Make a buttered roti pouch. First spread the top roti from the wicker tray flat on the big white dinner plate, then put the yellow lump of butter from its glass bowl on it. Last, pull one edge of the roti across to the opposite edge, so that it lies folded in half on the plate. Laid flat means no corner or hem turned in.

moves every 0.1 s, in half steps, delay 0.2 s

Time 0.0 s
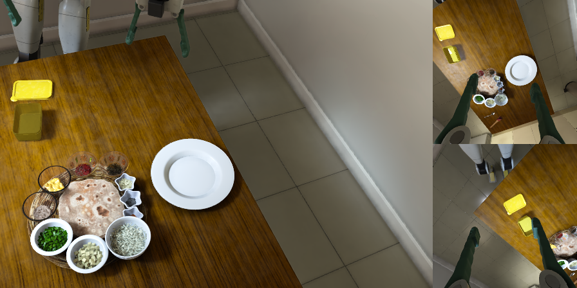C552 R371729518500600500598500482124e308615517 L490695467500600500598500481124e517591530

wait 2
L503500500
L508500500
L514498499497500500500
L518498498496500502500
L523500499496500502500
L527500500496500502500
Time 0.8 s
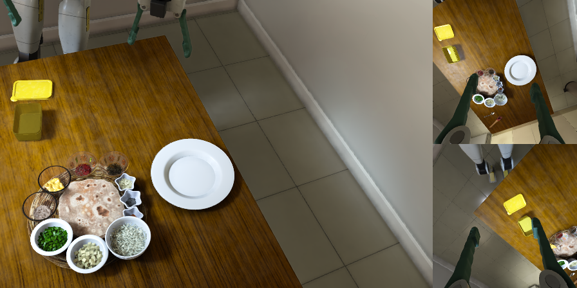C552 R371729518500600500598500482124e308615517 L492695467500600499598500481124e519592532

L531500498494500500500
L535502499494500500500e521508524
L537504501493500502500e521508527
L540504501493502502500e526512531
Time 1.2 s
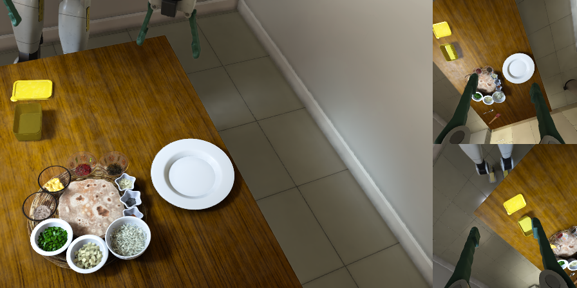C552 R371729518500600500598500482124e308615517 L497695467499600496598500481124e522593535

L543506503493502502500e527516532
L544510505493502502500e530522535
L544516505492502503500e529526534
L543518503490502502500
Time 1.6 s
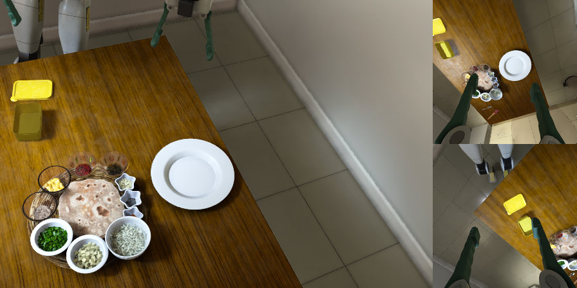C552 R371729518500600500598500482124e308615517 L507696467497599490598501480124e529598544

L541522505490504502500
L539526505493504502500
L536532505493504502500e523538528
L531536504492506500500e523540531
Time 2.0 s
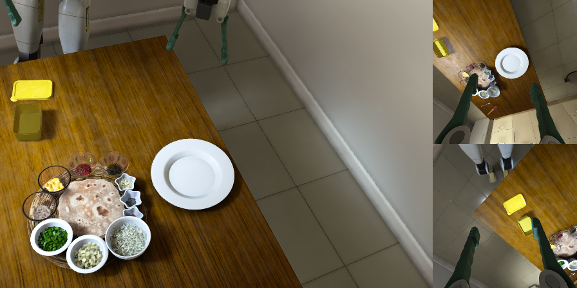C552 R371729518500600500598500482124e308615517 L517700468494598483597502477124e536606551

L529540504492508500500e523552528
L524542503492508500500e520552526
L520550502492510500500
L513550498492512500500
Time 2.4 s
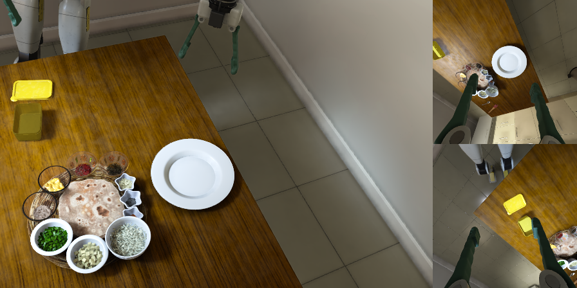C552 R371729518500600500598500482124e308615517 L524708469491597478596502472124e540616557

L507554495493512499500e508554512
L502556491493512496500e507560504
L495558488493514496500
L489558485493516496500e500558500
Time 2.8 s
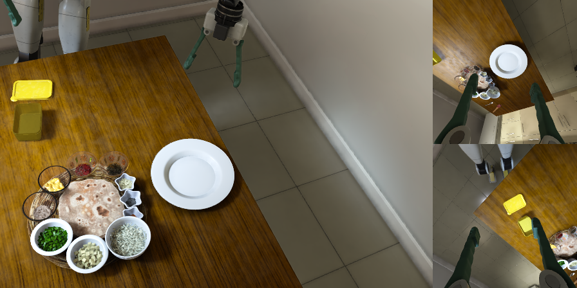C552 R371729518500600500598500482124e308615518 L526718469489596473594501465124e542625560

Re499502499 L483556483494518495500e497552492
L473556479494520495500e492552485
L460560470493524493500e487562478
L449572470494528492500e483568471
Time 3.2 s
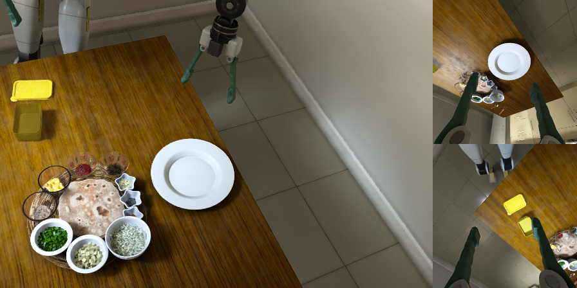C552 R371729518500600500598500482124e308616517 L524731467488595471589497455124e543638559

L453554466492526491500e483550471
L451544465492524491500e481542470
L444542466494524492500e477542466
L441534461492526491500e475534462
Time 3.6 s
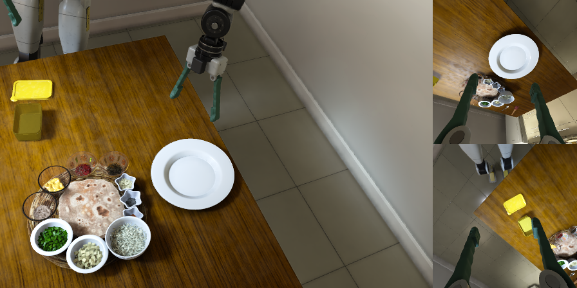C552 R371729518500600500598500482124e308615517 L515743460488594468579489439124e539650554

L438528458491528489500e474532460
L437528460494528489500e471532458
L438518458492526488500e469524456
L437512457491526486500e469518456
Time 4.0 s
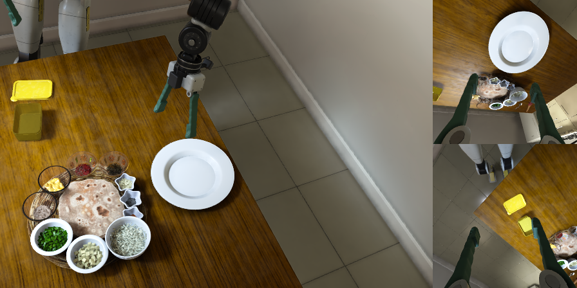C552 R371729518500600500598500482124e308615517 L502751452487593465563481425124e534659545

L438508458491528486500e468516455
L441506458492528485500e468512455
L442498457492526485500e466506457
L444496458492524485500e465504458
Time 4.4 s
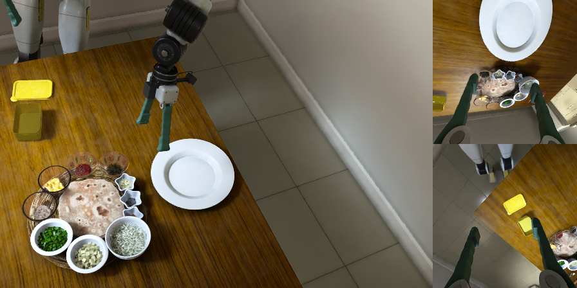C552 R371729518500600500598500482124e308615517 L488755442489592463544471415124e527663536

L448492459491524484500e468500461
L453492463492522485500e469498462
L455486463492522485500e471494463
L460482464492520485500e473492468
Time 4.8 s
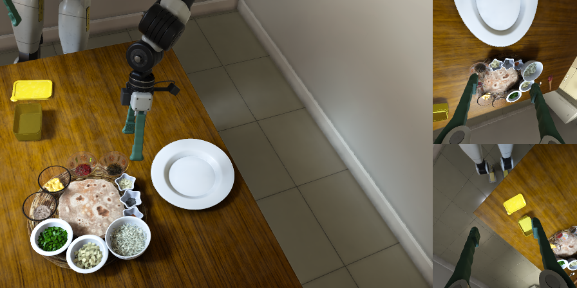C552 R371729518500600500598500482124e308615517 L476754433492591459523461411124e519664526

L461484468492518485500e473492470
L466484469491516486500e476490473
L471484472492516488500e479490476
L476484476494514489500e479490479
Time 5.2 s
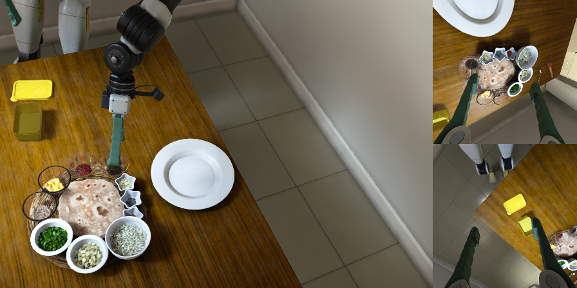C552 R371729518500600500598500482124e308615517 L466750424496589454502454411124e511662517

L479484479494512489500e482490481
L480486480495510490500e483492483
L484490485497508492500e486494485
L488486487495506493500
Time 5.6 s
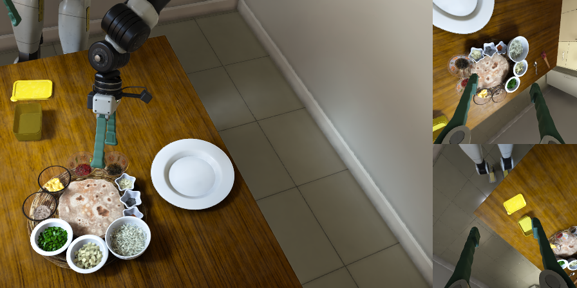C552 R371729518500600500598500482124e308615517 L461747419499587450490450414124e508660514

L491492489497506495500
L494496495
hold
hold
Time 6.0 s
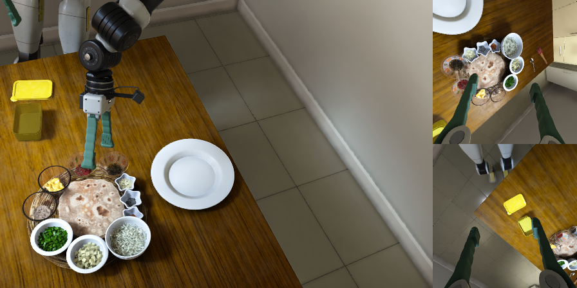C552 R371729518500600500598500482124e308615517 L458745416500585448482449416124e506659511

hold
L501500499
hold
hold
hold
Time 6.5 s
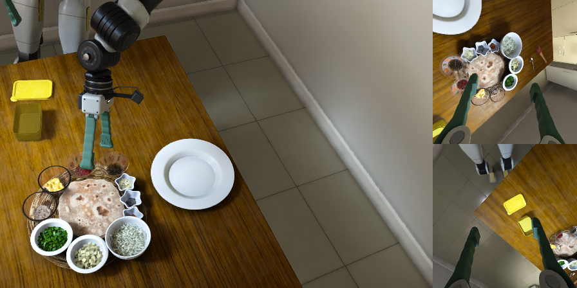C552 R371729518500600500598500482124e308615517 L458744416501585448482449416124e505659511

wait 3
R500508503e498514493 L500512503501502499500e503518500
R502526504503500500500e492544482 L500536506e503556503
R500544503e490572472 L500556508503500500500e506588505
R499546499e490576472 L500548500e506592505
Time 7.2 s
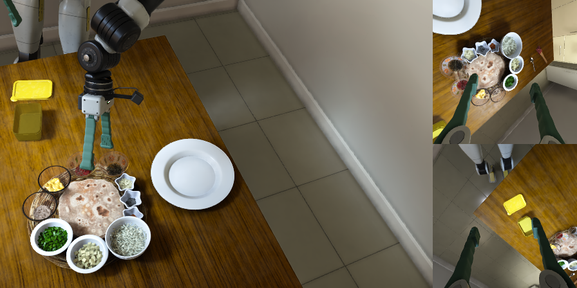C552 R371731518500600500598500482124e308616517 L458747416501586448481449416124e505660511

R500542497e493570475 L501538496e504584504
R500528497e495558479 L500520494497500500500e504572501
R498512496497500500500e495542485 L500502494497500500500e501556501
R500498497497500500500e497520495 L500490494497500500500e497528503
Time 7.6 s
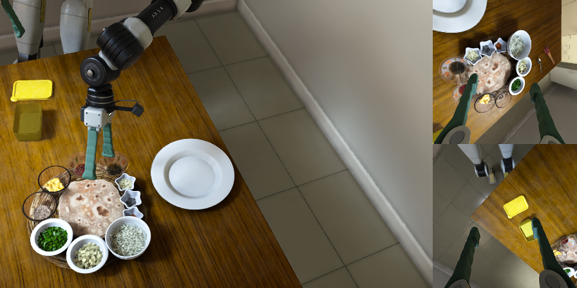C552 R371741518500600502598500482124e305636510 L458758417500586449481450415124e507684512

hold
R500502500
hold
L500502500
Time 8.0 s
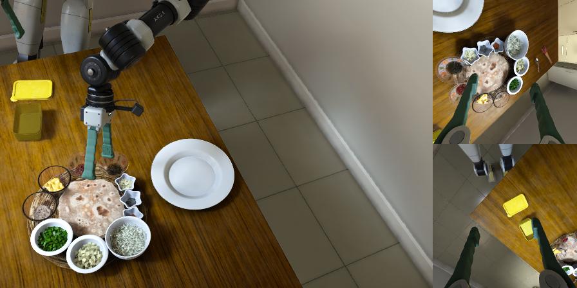C552 R371741518500600500598500481124e304638509 L458756416500585448481449416124e506687512

L500504500501502499460
L500510500505508494460
L501520499511514488460
L501528496513518485460
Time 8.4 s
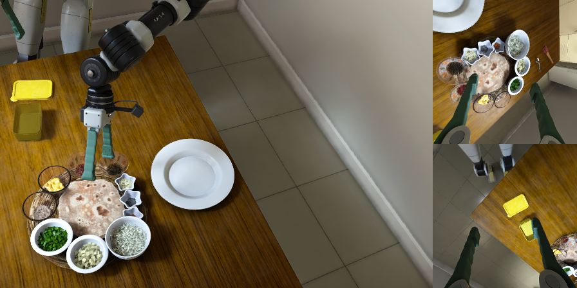C552 R371741518500600500598500481124e305638509 L458757416501586449478451416122e505687512

L501532496516520482460
L503534497517522481460
L504532496517522481460
L504532496517522481464
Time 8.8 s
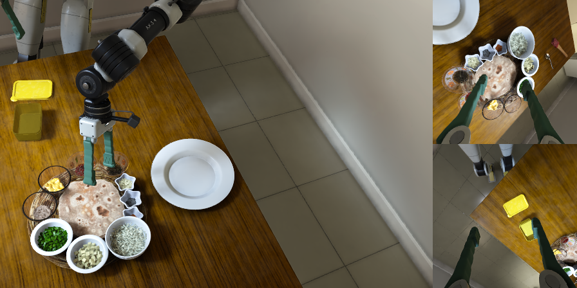C552 R371741518500600500598500482124e305638509 L459764415505591459459465416069e498686505

L503532497517522481500
L503534497517522481500
L504532496516522482500
L503530497516522482500
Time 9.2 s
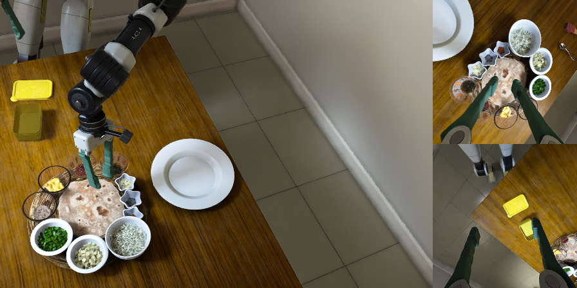C552 R371741518500600500598500482124e305638509 L460771414513595470441483421033e487684498

L503524497515518484500
L501518499511514488500
L501510499504508493500
hold
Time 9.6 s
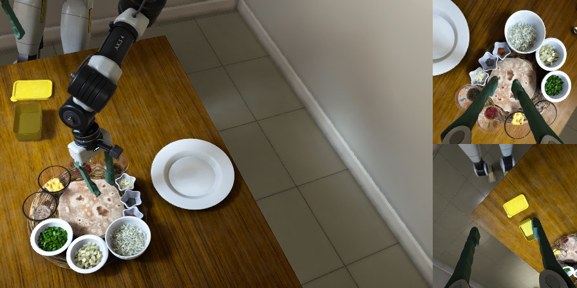C552 R371741518500600500598500482124e305638509 L460777413520596478430498429033e476682493

L501502501501500499500
hold
L499500499500500500500
L503512503501500499500
